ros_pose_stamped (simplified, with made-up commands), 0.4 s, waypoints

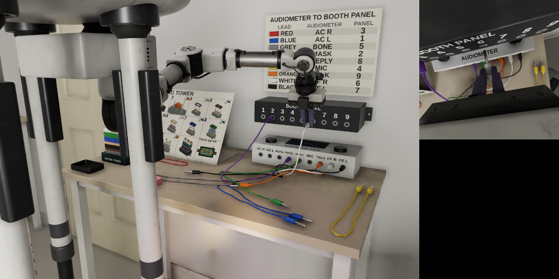R 789 -287 193, 37 0 -93, 0 -100 0, 12. Base. Camera -361 -603 438, 82 51 -26, 52 -85 -1
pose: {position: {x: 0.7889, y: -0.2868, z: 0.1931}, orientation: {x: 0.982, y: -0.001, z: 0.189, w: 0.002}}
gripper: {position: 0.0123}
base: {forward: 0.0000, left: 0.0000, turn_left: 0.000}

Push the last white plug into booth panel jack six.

pose: {position: {x: 0.7994, y: -0.2878, z: 0.1939}, orientation: {x: 0.982, y: 0.003, z: 0.186, w: 0.004}}
gripper: {position: 0.0005}
